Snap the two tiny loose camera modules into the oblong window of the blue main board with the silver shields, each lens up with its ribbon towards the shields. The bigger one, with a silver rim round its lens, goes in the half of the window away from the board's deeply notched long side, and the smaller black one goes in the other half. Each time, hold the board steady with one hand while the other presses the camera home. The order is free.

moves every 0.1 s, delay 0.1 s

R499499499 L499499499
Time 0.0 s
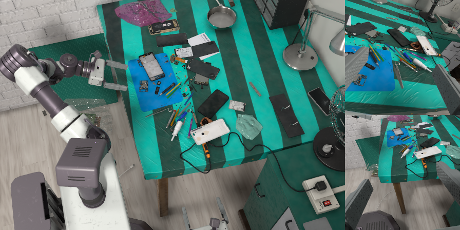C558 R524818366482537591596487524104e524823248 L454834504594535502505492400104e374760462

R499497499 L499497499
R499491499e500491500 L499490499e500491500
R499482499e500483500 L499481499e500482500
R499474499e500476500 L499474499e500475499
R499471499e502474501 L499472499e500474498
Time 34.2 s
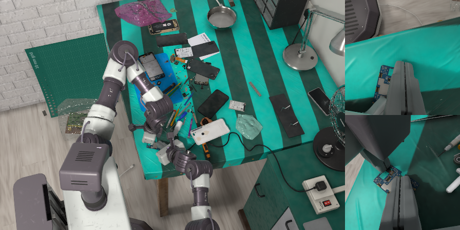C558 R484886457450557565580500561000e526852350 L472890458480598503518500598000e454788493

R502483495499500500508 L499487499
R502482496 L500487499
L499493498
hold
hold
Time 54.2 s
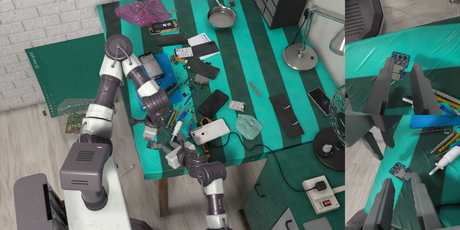C558 R493865444450557565580501560026e539840340 L474872455479598504518500598026e452778491

hold
hold
hold
hold
hold
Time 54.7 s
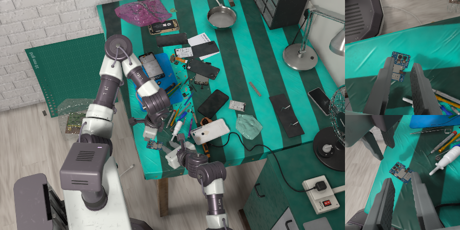C558 R493865444450557565580501560026e539840340 L474872455479598504518500598026e452778491

done
